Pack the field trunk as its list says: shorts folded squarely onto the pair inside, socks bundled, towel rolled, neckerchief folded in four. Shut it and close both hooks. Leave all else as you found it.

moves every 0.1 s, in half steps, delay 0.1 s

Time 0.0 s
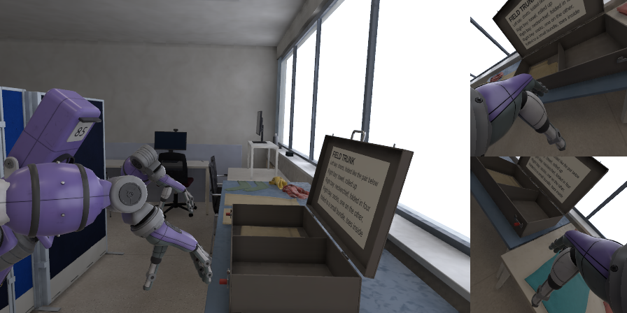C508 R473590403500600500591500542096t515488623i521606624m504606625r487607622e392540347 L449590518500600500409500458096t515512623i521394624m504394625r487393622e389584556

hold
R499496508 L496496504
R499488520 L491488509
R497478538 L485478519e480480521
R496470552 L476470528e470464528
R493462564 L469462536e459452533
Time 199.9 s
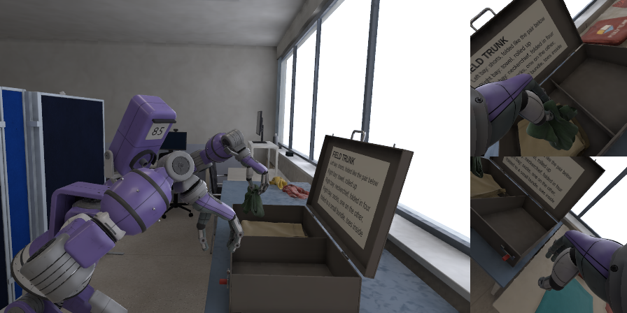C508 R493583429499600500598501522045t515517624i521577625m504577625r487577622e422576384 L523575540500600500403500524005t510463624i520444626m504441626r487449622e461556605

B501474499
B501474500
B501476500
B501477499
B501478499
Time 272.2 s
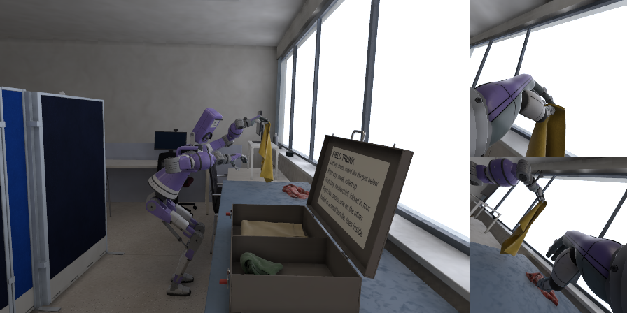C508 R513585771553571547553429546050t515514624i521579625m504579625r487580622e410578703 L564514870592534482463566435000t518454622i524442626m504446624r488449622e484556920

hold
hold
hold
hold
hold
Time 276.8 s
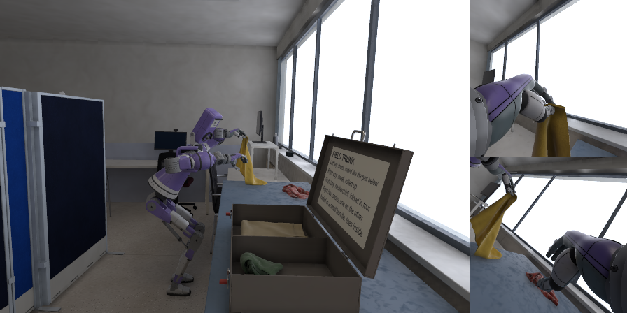C508 R513585771553571547553429546050t515514624i521579625m504579625r487580622e410578703 L521544882586552499461563433000t518454622i524442626m504446624r488449622e464553938

hold
hold
hold
hold
hold
hold
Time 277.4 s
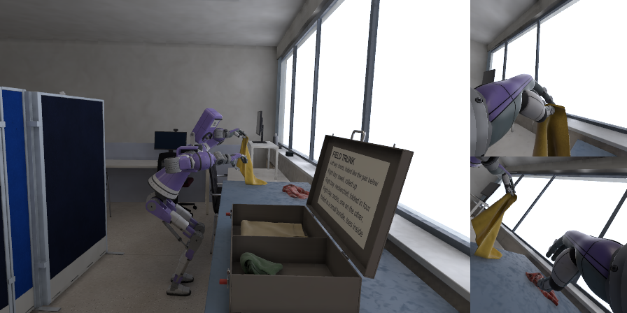C508 R513585771553571547553429546050t515514624i521579625m504579625r487580622e410578703 L521544882586552499461563433000t518454622i524442626m504446624r488449622e464553938

hold
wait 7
L510498499500498500500e502492494
L520496495500496496500
L533492492498494494500
L543490491499492492500
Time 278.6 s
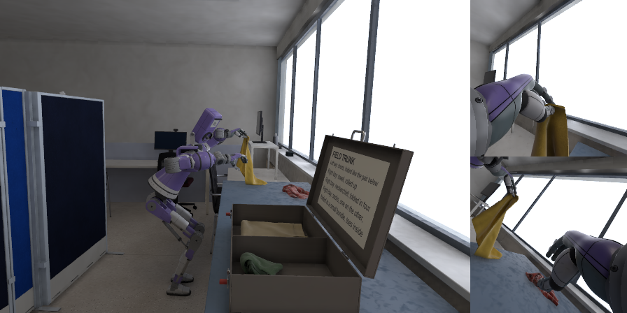C508 R513585771553571547553429546050t515514624i521579625m504579625r487580622e410578703 L524544881586550501464564432000t518454622i524442626m504446624r488449622e465552937

L553488490499492490500
L557488490499490488500e530494472
L559488490499490488500e528492472
L559484488499490488500
L559484486499490488500
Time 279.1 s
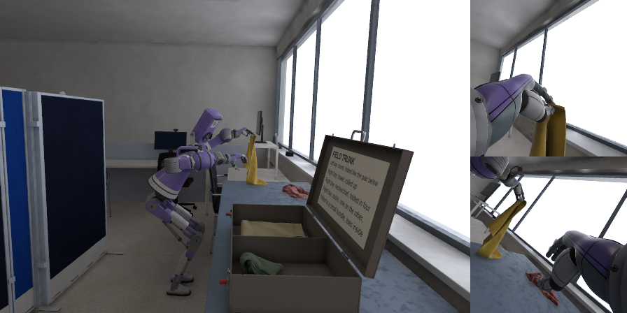C508 R513585771553571547553429547050t515514624i521579625m504579625r487580622e410578703 L538540879590542508476566429000t518453622i524442626m504446624r488449622e473551930

L557486484499490488500
L554484480499490490500
L552482474499488490500e534486448
L550480468499486488500
L549478463501482488500
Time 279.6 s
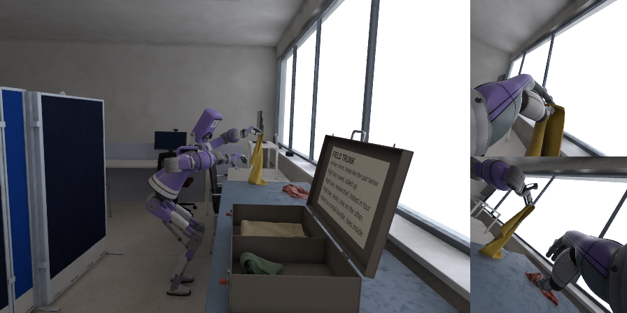C508 R513585771553571547553429547050t515514624i521579625m504579625r487580622e410578703 L553535874593534517490566426000t518453622i524442626m504446624r488449622e483549919

L547480461501482490500
L545478461501482490500e528482422
L545478461501482490500
L545476459501482490500
L545480459501484492500
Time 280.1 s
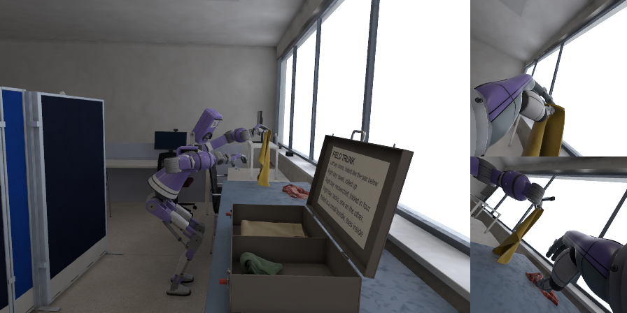C508 R513585771553571547553429547050t515514624i521579625m504579625r487580622e410578703 L566529864591525533508567426000t518453622i524442626m504445624r488449622e491545898

L543480461501484492500
L539480465501484490500
L534482468501488492500
L524488478500492494500
L515492487500494496500
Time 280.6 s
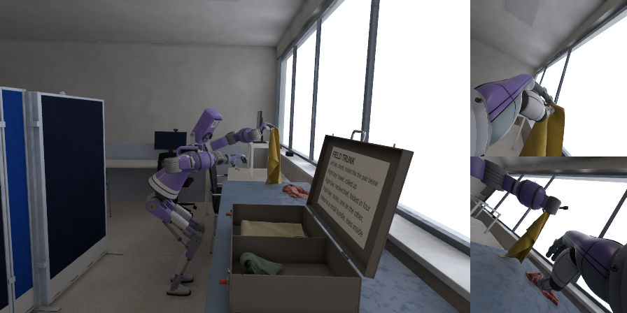C508 R513586771553571547553429547050t515514624i521579625m504579625r487580622e410578703 L576524855587519545523566428000t518453622i524442626m504445624r488449622e495547875

L508496495
hold
hold
hold
hold
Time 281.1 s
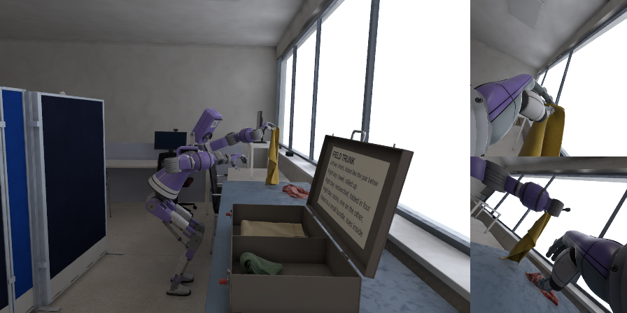C508 R513585771553571547553429546050t515514624i521579625m504579625r487580622e410578703 L577523854586518547525566429000t518453622i524442626m504445624r488449622e495547870

hold
hold
hold
hold
hold
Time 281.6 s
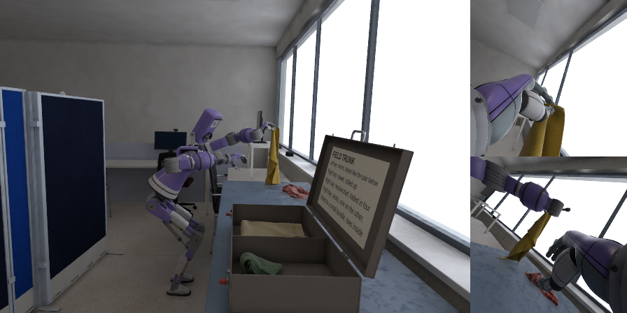C508 R513585771553571547553429546050t515514624i521579625m504579625r487580622e410578703 L577523854586518547525566429000t518453622i524442626m504445624r488449622e495547870

hold
hold
hold
hold
hold
